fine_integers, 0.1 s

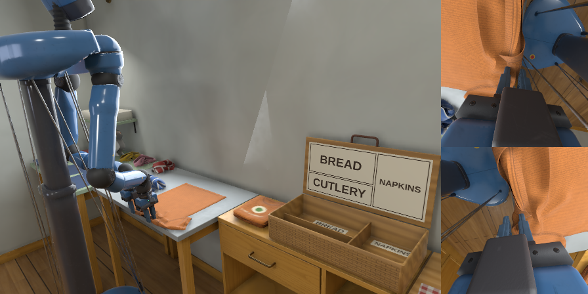R 223 -134 825, 10 0 -100, 100 0 10, 20. L 223 17 824, 9 0 -100, -100 1 -9, 20. Base. Camera -470 -1396 1547, 66 70 -27, 71 -70 -7
22267,-13405,82498,21744,21708,1040,2010,22335,1712,82398,-21693,21858,-987,1976,0,0,0

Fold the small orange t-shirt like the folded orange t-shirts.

22357,-13331,82490,21837,21789,812,2012,22396,1612,82477,-21780,21948,-751,1972,6,10,2
